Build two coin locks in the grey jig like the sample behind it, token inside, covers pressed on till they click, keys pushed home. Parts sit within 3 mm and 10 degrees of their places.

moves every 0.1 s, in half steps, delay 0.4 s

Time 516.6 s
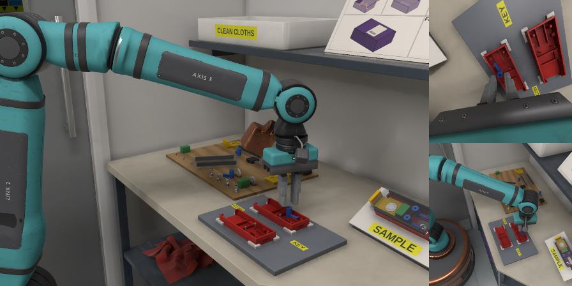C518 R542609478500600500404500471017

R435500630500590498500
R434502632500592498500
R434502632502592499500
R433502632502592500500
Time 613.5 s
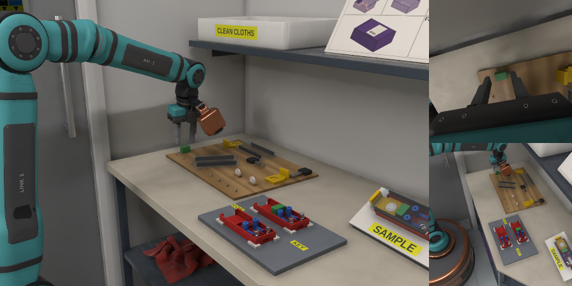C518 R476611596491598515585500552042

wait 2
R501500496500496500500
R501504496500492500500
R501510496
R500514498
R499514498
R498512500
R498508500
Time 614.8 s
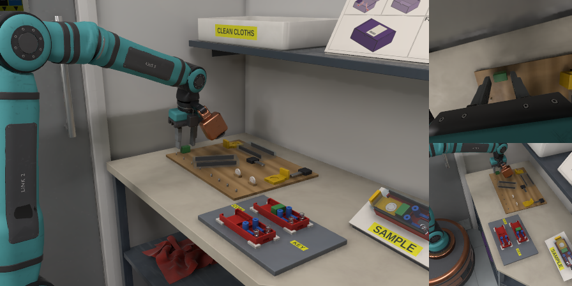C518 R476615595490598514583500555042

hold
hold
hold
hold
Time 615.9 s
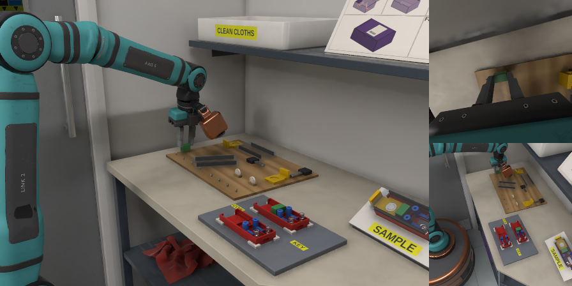C518 R476612595490599514583500555029

R532490397499500498500
R539494374497500495500
R543494360498500493500
R544494356
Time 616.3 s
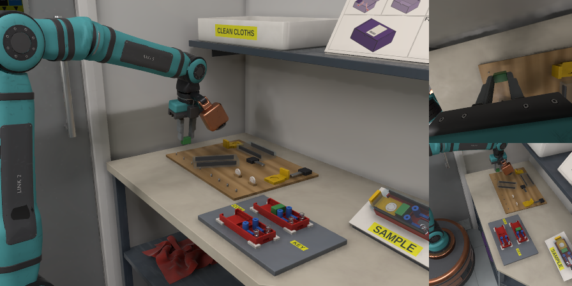C518 R478606589491599514583500555029

R544494354497500495500
R546496357495500495500
R546496357496498493500
R544496354496500493500
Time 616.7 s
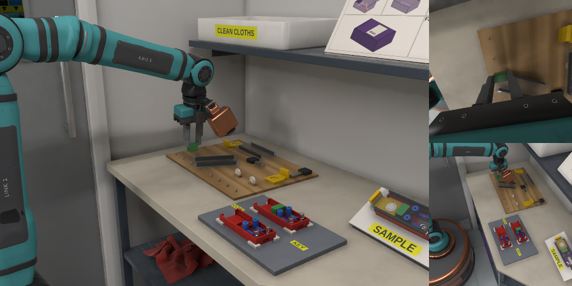C518 R486606565494599514583498555029

R544496354496500493500
R544496354495500495500
R544494356495500495500
R544496356495500495500
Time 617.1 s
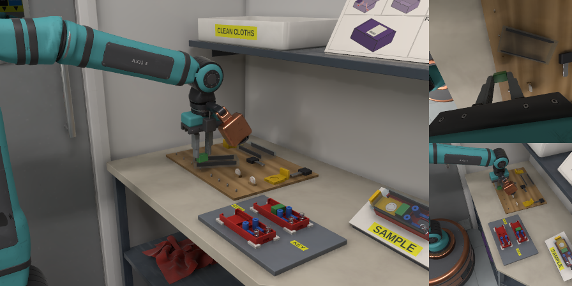C518 R494605540497599512583496556029

R544496356495500495500
R544496354495500495500
R546496355495500495500
R546496357496498493500
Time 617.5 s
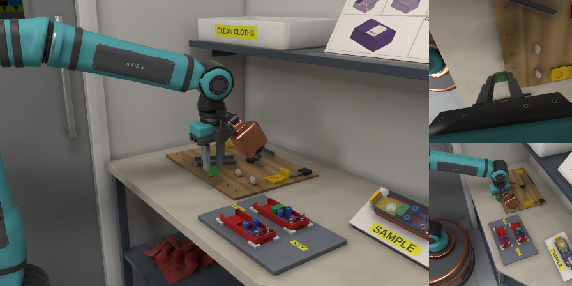C518 R502605514500599511583494556029

R543496360
R537498375497500495500
R532502395497500495500
R522504429
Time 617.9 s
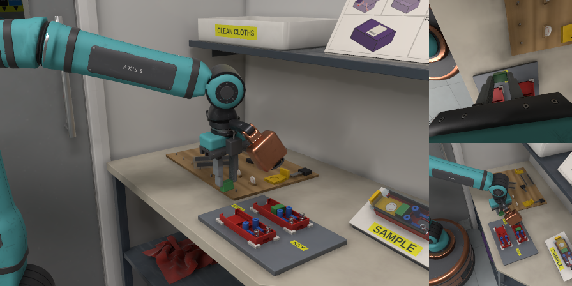C518 R510604488503600509582493556029

R512502460
R504500483
hold
hold
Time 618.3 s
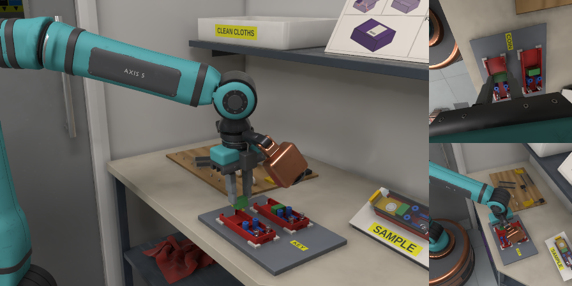C518 R516605468505600508582491557029

hold
hold
hold
R497498503
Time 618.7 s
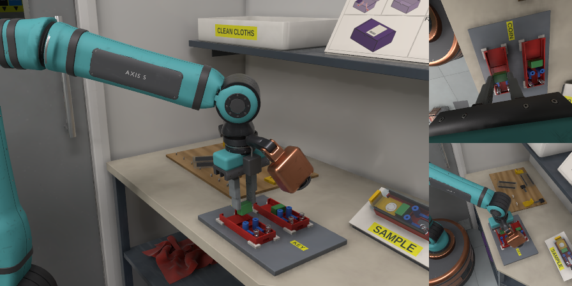C518 R517605466505600507582491557029

hold
hold
R496496501
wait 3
R500502500498502500500
R500508498
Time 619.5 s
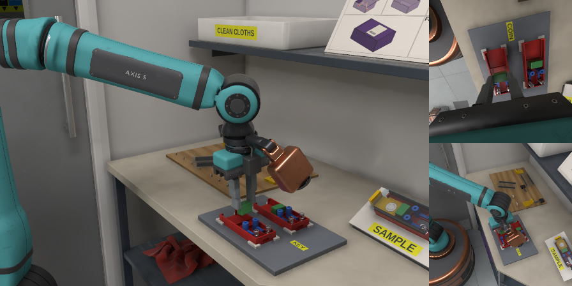C518 R516605466505600507582491557029

R499516498
R498520500
R498520500
R498520501
R498516500
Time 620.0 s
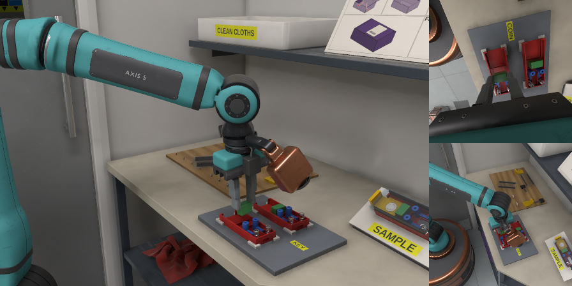C518 R517606466506600507582492556029

R496512501
R496506501
R495502503
R496502501502500500500
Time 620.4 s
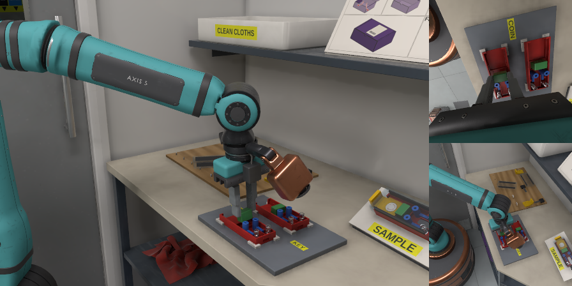C518 R517610466506600507582492556029

R496502499501500502500
R497502497506502510500
R500502498508502516500
R502504499511502521500
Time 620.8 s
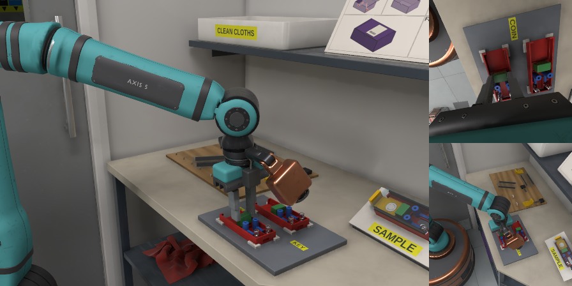C518 R516612466506600507582492556029

R502506499509500521500
R500502498506500516500
hold
hold
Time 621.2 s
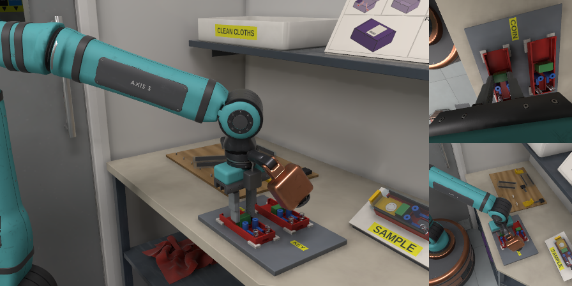C518 R516613466499599511583495555029

R498498501
hold
R498498501500500500510
R498498500500500498506
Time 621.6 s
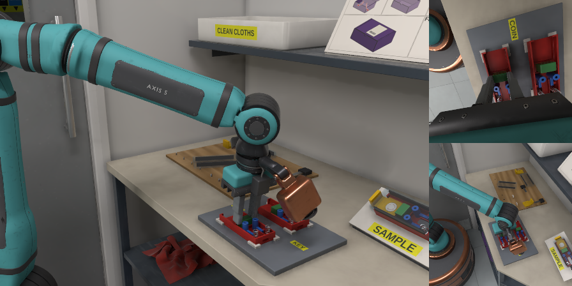C518 R517613465490598514584500555029

hold
R498490500
R498482501
R497472503
